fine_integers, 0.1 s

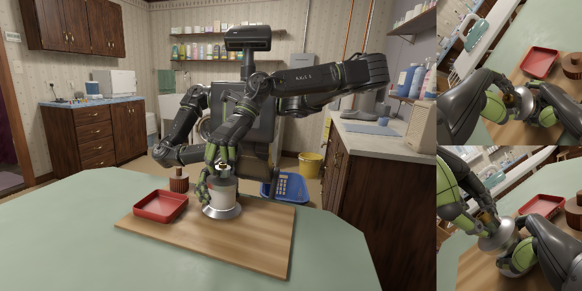R 508 75 51, 68 60 -42, 67 -75 0, 63, tips 16 9 124, 25 86 125, 7 87 125, -10 43 56, -22 41 51. L 510 75 129, 0 2 -100, -89 45 1, 34, tips 16 -22 124, 24 -70 125, 6 -71 125, -10 -42 56, -22 -42 51. Base. Camera 1017 257 355, -89 -34 -29, -36 93 2
50845,7523,5137,-22078,-8426,-14180,6290,1605,869,12434,2476,8586,12529,678,8732,12515,-991,4286,5593,-2195,4134,5088,50975,7526,12919,-16405,26667,226,3387,1574,-2175,12422,2435,-7026,12515,633,-7098,12521,-994,-4178,5622,-2166,-4156,5108,0,0,0

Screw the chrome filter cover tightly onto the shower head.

50892,7502,5026,-22066,-8422,-14179,4822,2010,6573,10332,2163,5398,11923,560,5628,11780,-1002,4310,5581,-2158,4136,5082,51011,7730,12510,-11691,29162,231,1898,1593,-4968,11525,2234,-5591,12128,595,-5661,12033,-1000,-4320,5554,-2129,-4157,5100,-3,3,1
